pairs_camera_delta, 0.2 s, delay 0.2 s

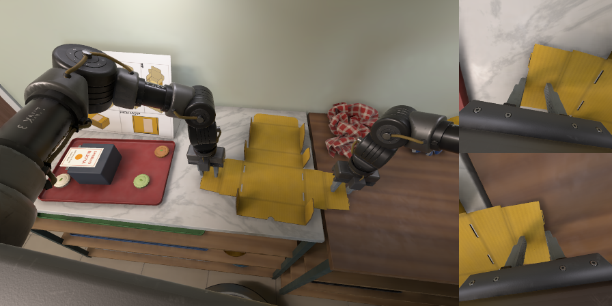R 364 117 727, -1 60 80, 99 12 -8, 39. L -70 67 765, 1 61 80, 99 10 -9, 38. Base. Head 11 53. Camera 670, 0 -60 -80

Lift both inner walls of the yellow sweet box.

R: position x=-15 y=-18 z=-20 rotation rx=+1.3 ry=-6.9 rz=+4.7 grip=-3 | L: position x=+15 y=-14 z=-23 rotation rx=-1.0 ry=+6.6 rz=-4.9 grip=-3 | base forward=+0 left=+0 turn_left=+0.0
